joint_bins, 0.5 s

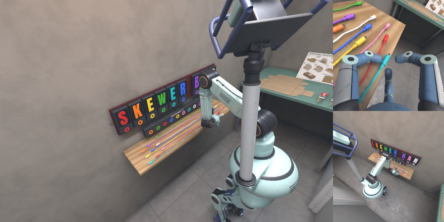R joints 5 54 124 68 -67 107, 375 -255 803, 22 -88 -42, -97 -17 -16, 32, tips 0 -24 133, 21 12 133, -21 12 133. Torso joints 271. Base. Camera -244 711 1661, 68 -47 -56, -62 -78 -10

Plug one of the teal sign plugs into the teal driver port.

128 128 129 128 128 129 30 128 132 128 124 125 128 132 125 128 128 128 128 128
